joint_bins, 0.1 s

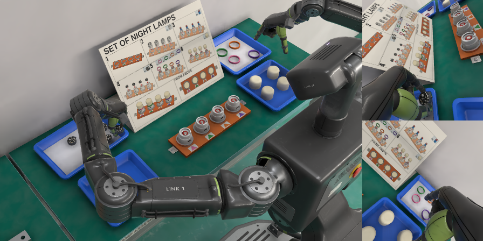R joints 104 77 -80 120 84 -78 34, 433 -308 171, -1 0 -100, 98 18 -1, 72, tips 15 -12 123, 15 106 124, 6 43 74, -10 40 66, -21 39 60. L joints 101 58 -98 83 122 -65 -47, 525 277 91, -1 0 -100, -41 91 0, 13, tips 15 -28 125, 15 -67 125, 6 -44 65, -10 -42 58, -22 -41 53. Torso joints 288. Base. Camera -256 712 1106, 50 -44 -75, -66 -75 0

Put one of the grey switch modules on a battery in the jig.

128 128 128 128 128 128 128 190 128 128 128 128 128 128 128 128 128 128 128 128 128 128 128 127 123 130 136 126 131 136 0 128 128 128 128 128 128 128 128 128 128 128 128 128 128 128 128 128 128 128
